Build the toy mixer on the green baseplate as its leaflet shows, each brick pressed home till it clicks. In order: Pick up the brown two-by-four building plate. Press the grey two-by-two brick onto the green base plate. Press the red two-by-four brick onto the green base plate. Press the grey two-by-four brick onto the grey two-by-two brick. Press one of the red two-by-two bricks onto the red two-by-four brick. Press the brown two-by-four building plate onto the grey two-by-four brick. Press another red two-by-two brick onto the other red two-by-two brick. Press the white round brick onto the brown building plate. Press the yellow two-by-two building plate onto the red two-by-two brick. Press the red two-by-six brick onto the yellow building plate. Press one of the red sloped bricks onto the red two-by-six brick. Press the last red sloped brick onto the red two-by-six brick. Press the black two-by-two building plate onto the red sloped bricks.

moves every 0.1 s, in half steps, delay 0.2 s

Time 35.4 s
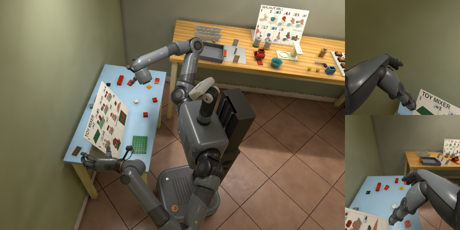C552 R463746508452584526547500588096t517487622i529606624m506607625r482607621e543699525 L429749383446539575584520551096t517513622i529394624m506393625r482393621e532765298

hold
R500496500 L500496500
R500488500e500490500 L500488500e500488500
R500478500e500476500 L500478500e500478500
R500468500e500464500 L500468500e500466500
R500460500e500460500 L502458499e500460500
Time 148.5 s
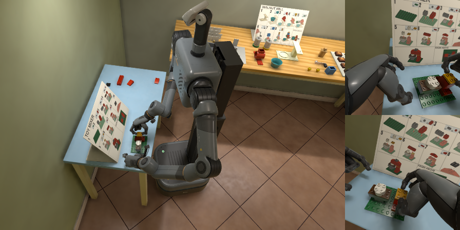C552 R470817455502594465401507514014t518524608i526566610m506545564r486543557e525762552 L464816415503576565599489508045t517496622i527412623m506456575r487460567e553727358

Rt500506498i499492497
Rt500507497r500500499
Rt501509497i499490496
R500506500t501511496i499488495
R500510500i499487494m500500499
R501514502502500499500
R500518503
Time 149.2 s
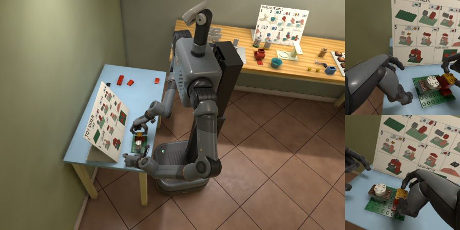C552 R470817455502594465401507514014t518524608i526566609m506545564r486543556e525762552 L464816416503576565599489508045t517496622i527412623m506456575r487460567e553727358

R501518502
R501520504502500499500
R501522504
R501524504503500497500
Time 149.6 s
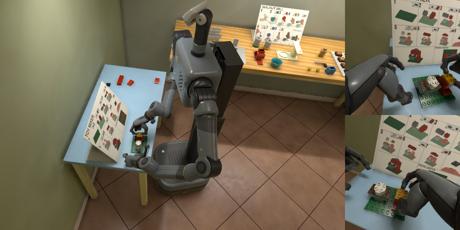C552 R470818455502594465401507514015t518524608i526566609m506545563r486543556e525762552 L464816415503576565599489508045t517496622i527412623m506456575r487460567e553727358

hold
R501524504
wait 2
R503518503t500506498i499493498
R501512502502500499500t500500501i500499500
R501508502500500500500t500499500i500501500
R500502500t500498500i500502500
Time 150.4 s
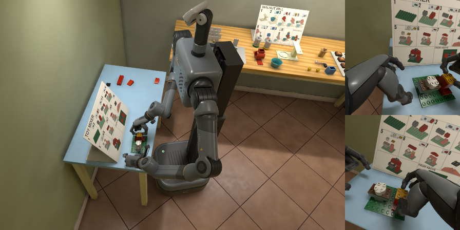C552 R470818455502594465401507514015t518524608i526566609m506545563r486543556e525762551 L464816416503576565599489508045t517496622i527412623m506456575r487460567e553727358

R500500500t499497500i500503500
R500496500t499496500i500503500
R502484499t500492501i501509500m500499504r500499504
R502470499t500494500m500500506r500498506e495498507
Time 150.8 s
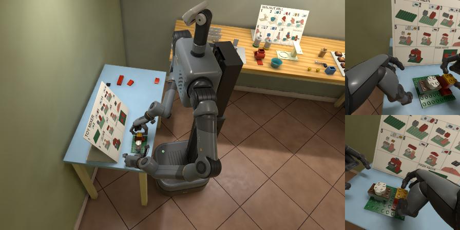C552 R470818455502594466401507514018t518522608i526568609m506545563r486543556e526762552 L464816415503576565599489508045t517496622i527412623m506456575r487460567e553727358

R500460500t500497500m500501507r500498507
R500460500m500500506r500499505
R500474500m500500505r500500504
Rm500499504
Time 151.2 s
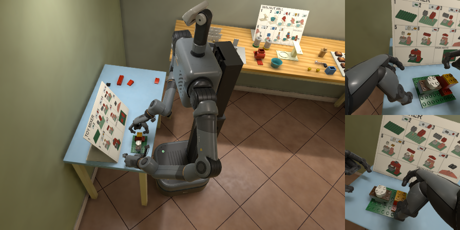C552 R470813455502594465401507514029t517515608i527576609m506544569r487541562e525762552 L464816415503576565599489508045t517496622i527412623m506456575r487460567e553727358

Rr500500502
hold
Ri500500501
Rt500499503i500503505
Rt500492511i501512513
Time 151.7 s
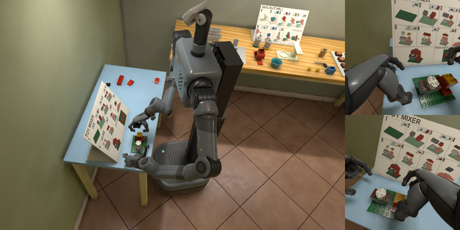C552 R470809455502594466401507514028t517516608i527577609m506544575r487540567e525762552 L464816415503576565599489508045t517496622i527412623m506456575r487460567e553727358

Rt500481514i502522514
Rt500475510i502523508
Ri501513502
Ri500505499
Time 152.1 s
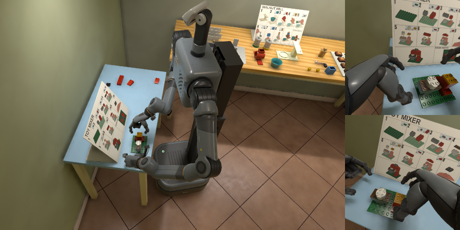C552 R470809455502594466401507514052t517502621i528597624m506544575r487540567e525762552 L464816415503576565599489508045t517496622i527412623m506456575r487460567e553727358

Rt500497499
hold
hold
Rt500499500
hold
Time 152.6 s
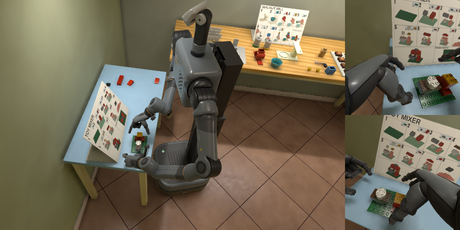C552 R470809455502594465401507514070t517488622i529605624m506544575r487540567e525762552 L464816415503576565599489508045t517496622i527412623m506456575r487460567e553727358

R498498501t500507502i500495502
R499482506t500512502i499488502
R500462513i499484501
R492458543498500501500t500511500
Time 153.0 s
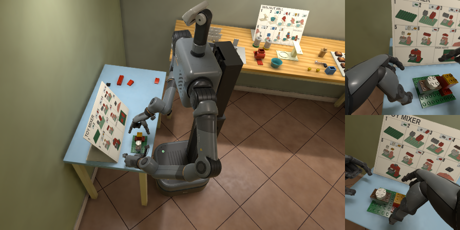C552 R470809455502594466401507514066t517491623i529603625m506544575r487540567e525762552 L464816415503576565599489508045t517496622i527412623m506456575r487460567e553727358

R482468578498502501500t500510499i499492499e507472567
R473478598497504500500t500510500i499490500e508462585
R472486604497504500500t500512500i499489500e511454585
R472490604498504501500t500505500i500496500e514448582
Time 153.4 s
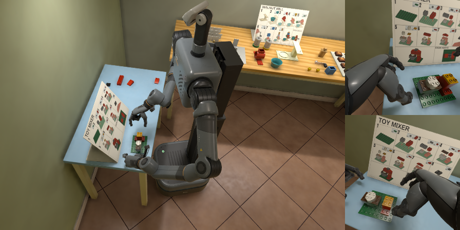C552 R468801466501594465401507515043t517506623i527586625m506544575r487540567e527759560 L464816415503576565599489508045t517496622i527412623m506456575r487460567e553727358

R471492602500504500500t500499500i500499500e514442577
R470494601500504500500t500501500i500498500e513436572
R470496601498504501500e512430568
R469498604498504501500t500504500e513428562
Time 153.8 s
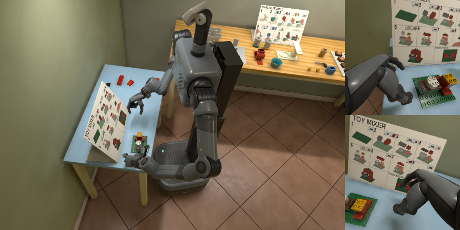C552 R461799489500593463402507517034t517511624i527579625m506544575r487540567e529748578 L464816415503576565599489508045t517496622i527412623m506456575r487460567e553727358

R469500604500504500500t500504500i500495500e511426556
R467502601500504500500t500501500i500499500e507426549
R465502599498506501500t500501500i500501500e505428540
R465504602
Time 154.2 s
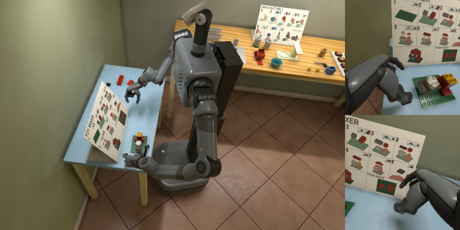C552 R454798511499593462402507520028t517515624i526575625m506544575r487540567e532732592 L464816416503576565599489508045t517496622i527412623m506456575r487460567e553727358

R465504602498504501500
R464506600498504501500
R463506599500504500500
R461508600501504502500
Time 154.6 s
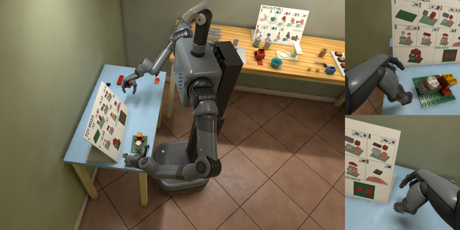C552 R447799533497592461403507523028t517515624i526577625m506544575r487540567e533717600 L464816416503576565599489508045t517496622i527412623m506456575r487460567e553727358

R461510600500506503500e489466509
R461512600e482472507
R458512600500504500500
R457516598500504500500
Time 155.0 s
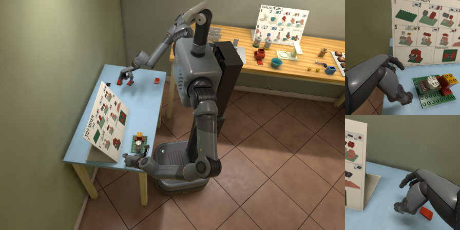C552 R438800554495592460404506526028t517515624i526577625m506544575r487540567e531708602 L464816415503576565599489508045t517496622i527412623m506456575r487460567e553727358

R459520597498504501500
R459524594498504501500
R459532591500504500500
R463550578500504500500
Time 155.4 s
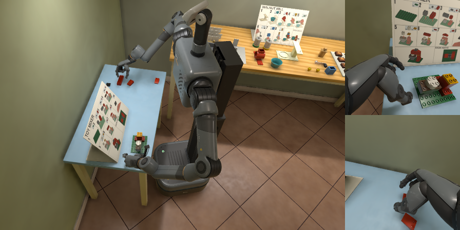C552 R429804575494591459404506528028t517515624i526577625m506544575r487540567e526705603 L464816415503576565599489508045t517496622i527412623m506456575r487460567e553727358

R469568560501504502500
R481570534
R495560512
R501536502
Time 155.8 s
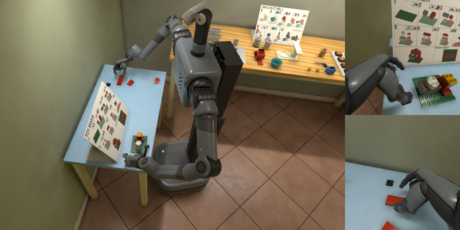C552 R422815591493591459405506530028t517515624i526577625m506544575r487540567e516711601 L464816416503576564599489508045t517496622i527412623m506456575r487460567e553727358

R503514497
hold
hold
R502516499t500502500i500498500
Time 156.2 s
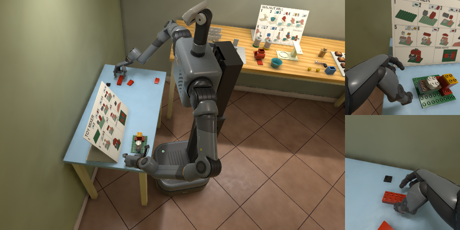C552 R422822591493591460405506530028t517515624i526577625m506544575r487540567e514718598 L464816415503576565599489508045t517496622i527412623m506456575r487460567e553727358

R502530499499500498500t500505500i500495500
R502532499
R499522498t500505500i500495500
R500514497t500504500i500495500
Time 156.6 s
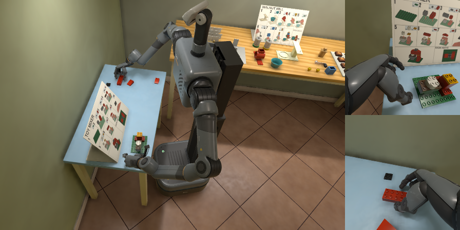C552 R422826591493591459405507530024t517518624i526574625m506544575r487540567e514721597 L464816416503576565599489508045t517496622i527412623m506456575r487460567e553727358

R500504500t500504500i500495500
Rt499504500i499495500
Rt500501500i500497500
Rt500505499i499494499m500500499r500500499
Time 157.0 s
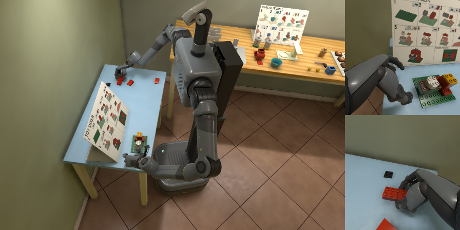C552 R422828591493591459405507530017t517523624i525568625m506544575r487540567e513724596 L464816415503576565599489508045t517496622i527412623m506456575r487460567e553727358

Rt501511497i499489496m500500497r500500497
R500496500t502516496i499485495
R501474502m500500497r500500497
R504448499t503516496i499485495m500500497r500500497
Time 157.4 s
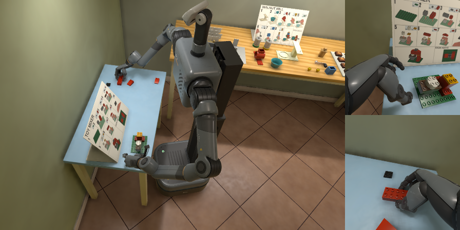C552 R422828591493591459405507530015t516524623i525566625m506544573r487540565e513723596 L464816415503576565599489508045t517496622i527412623m506456575r487460567e553727358

R515428480m500500497r500500497
R524422454m500500497r500500497
R534436428
R537454410500498500500m500500497r500501497
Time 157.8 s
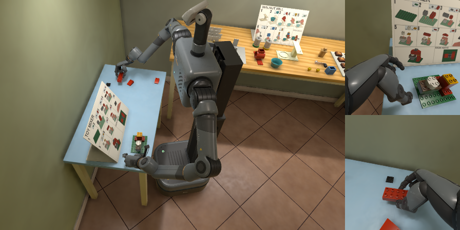C552 R424817588493591460405507531014t516525623i525566625m506544569r487540561e516716600 L464816416503576565599488508045t517496622i527412623m506456575r487460567e553727358

R540466401e544496503
R540472399499496498500m500500497r500501498
R540480399
R539484397
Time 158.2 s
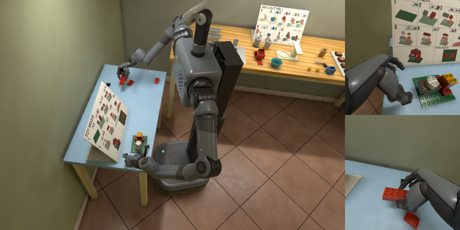C552 R432807569494591460405506530014t516525623i525566625m506544566r487541558e527711602 L464816415503576565599489508045t517496622i527412623m506456575r487460567e553727358

R541484396498498501500m500501499r500501499
R539486394
R538490396500496500500e513538484
R535490395499496498500e503540482
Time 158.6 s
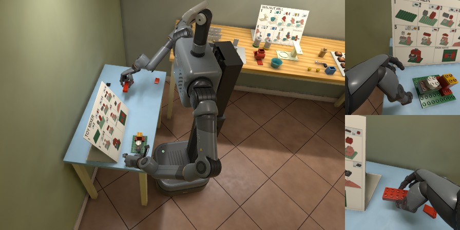C552 R441804547494591459404507528014t516525623i525566625m506544564r487542557e534715600 L464816415503576565599489508045t517496622i527412623m506456575r487460567e553727358

R535492395e504550476
R535492395499498498500e503558469
R537494394500496500500e501562463
R535494392e498564457
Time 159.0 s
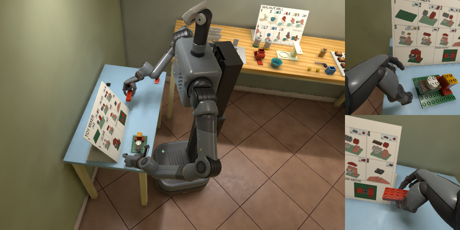C552 R449802524495591459404507527014t516525623i525566625m506545564r486543556e536725596 L464816416503576565599488508045t517496622i527412623m506456575r487460567e553727358

R532496395t505516496e495566450
R531498393497498500500e494566443
R531500393497496500500e493566435
R531500393e491562430
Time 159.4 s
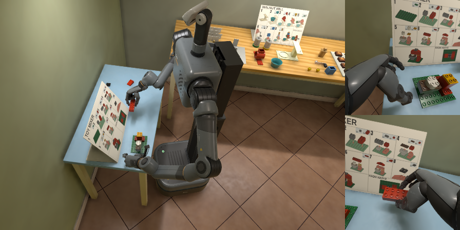C552 R456801501496591459404507525014t517524623i525566625m506545564r486543556e536739586 L464816415503576564599489508045t517496622i527412623m506456575r487460567e553727358

R531500393e487556425
R530500392500498500500
R528504393500496500500
R528506393499496498500
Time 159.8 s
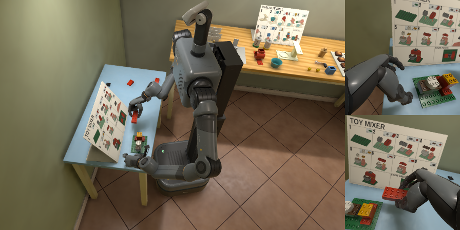C552 R463801477496591458403507524015t518524623i525566625m506545564r486543556e534753571 L464816415503576564599489508045t517496622i527412623m506456575r487460567e553727358

R527512394e484534415
R526516400500498500500e482526419
R518528431500498500500e488514445
R510536465
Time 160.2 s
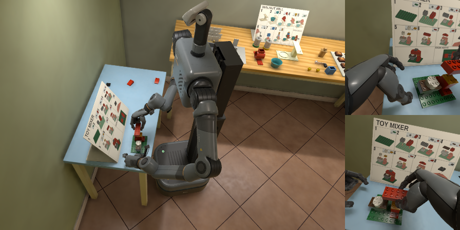C552 R469803454497591458403507522015t518524623i525566625m506545564r486543556e532762553 L464816415503576565599489508045t517496622i527412623m506456575r487460567e553727358

R504526492t502516496
hold
R500502503
hold
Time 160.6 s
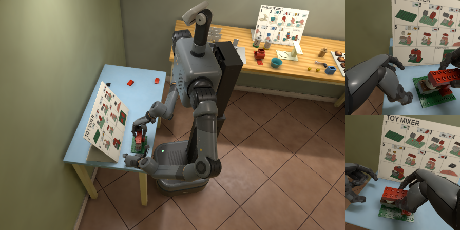C552 R471809447498591458402507521015t517524623i525566625m506545564r486543556e531764545 L464816415503576565599489508045t517496622i527412623m506456575r487460567e553727358

hold
R498506501500502500500
R497514503500504497500
R497512503
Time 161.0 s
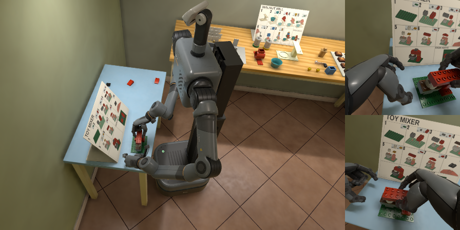C552 R471809447498591458403507521014t517524623i525566625m506545564r486543556e531764545 L464816415503576565599489508045t517496622i527412623m506456575r487460567e553727358

R498506501
hold
R500502500
hold
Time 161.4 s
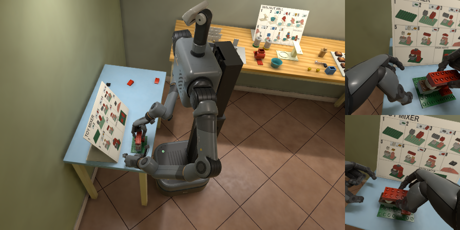C552 R470811448498591458403508523014t517524623i525566625m506545564r486543556e531764544 L464816415503576565599489508045t517496622i527412623m506456575r487460567e553727358

R500502500
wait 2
R500506500t504524493i498477492
R501512502t505530490i497472488
R501516502503500500500t506531489i498471487
R503522503
R503526503503500497500
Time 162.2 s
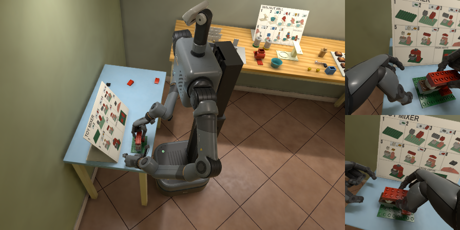C552 R470812448498591458403508523014t517525623i525565624m506545564r486543556e531764544 L464816416503576565599489508045t517496622i527412623m506456575r487460567e553727358

R503532503t503530490
R503534503505500496500
R504532505
hold
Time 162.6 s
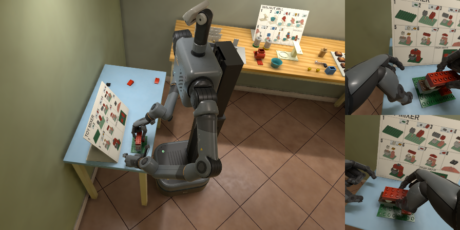C552 R470813448497591458403508523014t517525623i525565624m506545564r486543556e531764544 L464816416503576564599489508045t517496622i527412623m506456575r487460567e553727358

hold
R503524503t502516496i499485495
R503516503502500499500t500499500i500499500
R501510502i500501500
R503504500500500500500t500499500i500501500e495500504
R502496499t500499500i500501500
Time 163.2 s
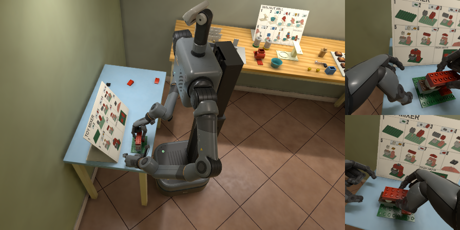C552 R470813448498591458403508523015t517524623i525566624m506545564r486543556e531764544 L464816416503576565599489508045t517496622i527412623m506456575r487460567e553727358

R500492500t500498500i500502500
R498474504t500491500i501509500m500499504r500499504
R497456515t500493500m500499507r500498506
R491458552498506501500m500499507r500498507
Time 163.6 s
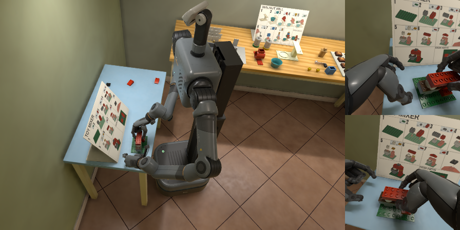C552 R471813448498591458403508523018t517522623i526569625m506545564r486543556e531764545 L464816415503576565599489508045t517496622i527412623m506456575r487460567e553727358

R485472588496510501500m500500506r500499505e521478569
R481484605496512501500m500500504r500500504e522470583
R479492609496512501500m500500503e524464582
R480496608496512501500e527458579
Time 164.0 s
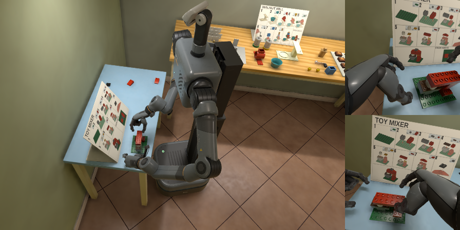C552 R469805458496590457404508526029t517515623i526577625m506543572r487540564e534761553 L464816415503576565599489508045t517496622i527412623m506456575r487460567e553727358

R480498608496512501500r500500501e529452575
R480500608497512503500e528448571
R480502608497512503500e525446565
R479502609496512501500e526442559
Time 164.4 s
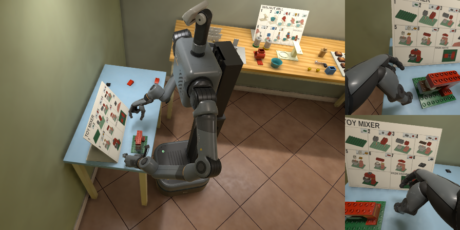C552 R464803481491588454406509534029t517515623i526577625m506543574r487540566e539752570 L464816415503576565599489508045t517496622i527412623m506456575r487460567e553727358

R479504609496512501500e525440552
R480506608497514503500e524440545
R480506608497514503500e524444538
R480508608497512503500e523448530
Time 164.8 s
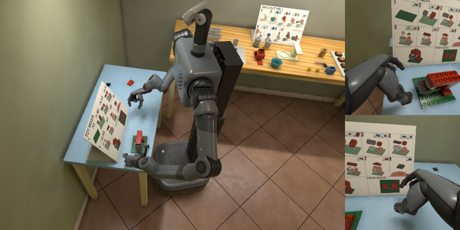C552 R459803505486587452410509542029t517515623i526577625m506543574r487540567e544740584 L464816416503576565599489508045t517496622i527412623m506456575r487460567e553727358

R480508608497512503500e522454523
R480508608497512503500e523460515
R480512608497514503500e522468510
R480512608497514503500
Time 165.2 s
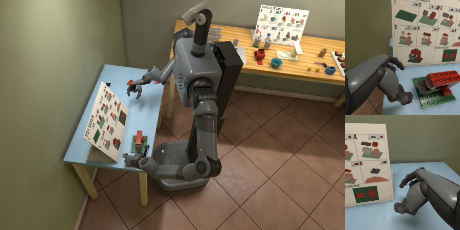C552 R455804528480585451414509550029t517515623i526577625m506543574r487540567e549728591 L464816415503576565599489508045t517496622i527412623m506456575r487460567e553727358

R479514606497512503500
R479516606497512503500
R480518608497512503500
R482520606497512503500
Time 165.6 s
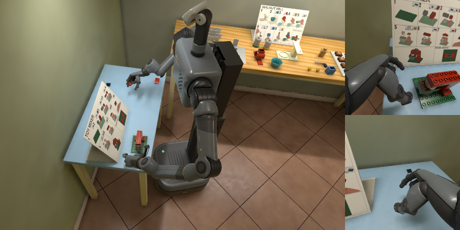C552 R450807551475583451418509557029t517515623i526577625m506543574r487540567e553722593 L464816415503576565599489508045t517496622i527412623m506456575r487460567e553727358

R481526605497512503500
R480538598498512504500
R484548587498512504500
R491554552
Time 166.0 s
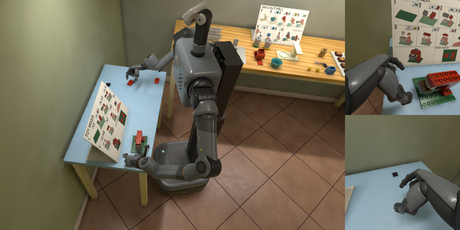C552 R445812577468581451424509564029t517515623i526577625m506543574r487540567e553725591 L464816415503576565599489508045t517496622i527412623m506456575r487460567e553727358

R497552518
R500532500
R500510497
hold
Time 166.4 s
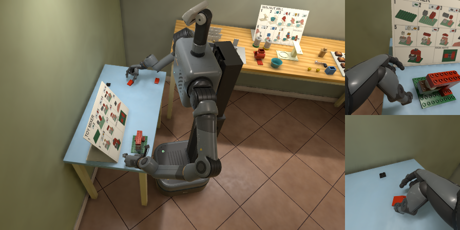C552 R444822586465580451427509567029t517515623i526577625m506543574r487540567e551733587 L464816416503576564599489508045t517496622i527412623m506456575r487460567e553727358

hold
R502510499500500497500t500503500i500498500
R503520497t500505500i499496500
R503522500502502499500
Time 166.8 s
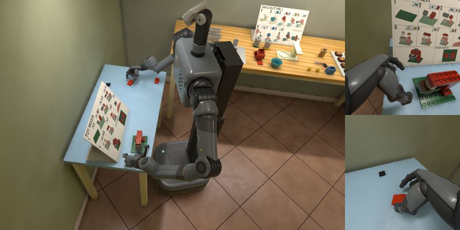C552 R444823586465580452427509567029t517515623i526577625m506543574r487540567e551734586 L464816415503576565599489508045t517496622i527412623m506456575r487460567e553727358

R500520500t500504500i500496500
R500518500t500503500i500496500
R500516500t500503500i500496500
Rt500503500i500496500
